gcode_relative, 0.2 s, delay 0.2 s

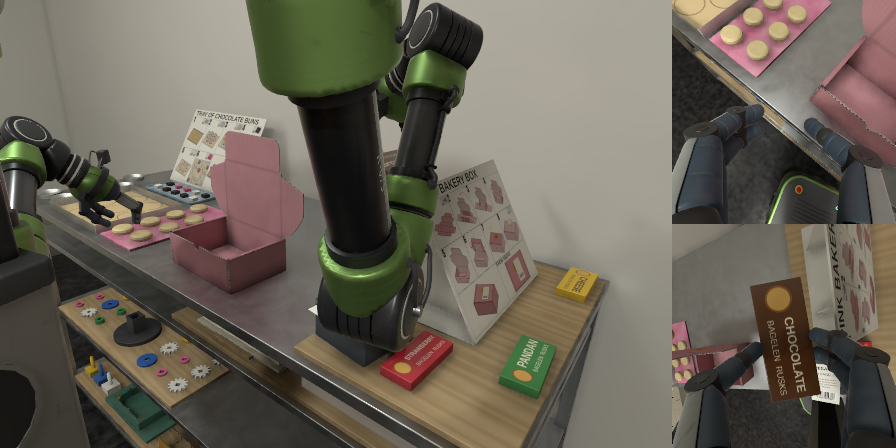R 528 -146 305, 40 13 -91, -31 -91 -27, 51, tips 0 -31 145, 12 36 147, -12 38 147. L 401 400 141, 58 21 -79, 35 -94 0, 44, tips 0 31 145, 12 -30 146, -12 -29 146. Base. Camera -202 -368 463, 85 38 -35, 41 -91 2

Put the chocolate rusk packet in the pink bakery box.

T1 G91 G1 X-14.5 Y51.2 Z-23.2 A-1.1 B-0.6 C0.3 S36.1
T2 G91 G1 X0.0 Y0.0 Z0.0 A0.0 B0.0 C0.0 S44.4
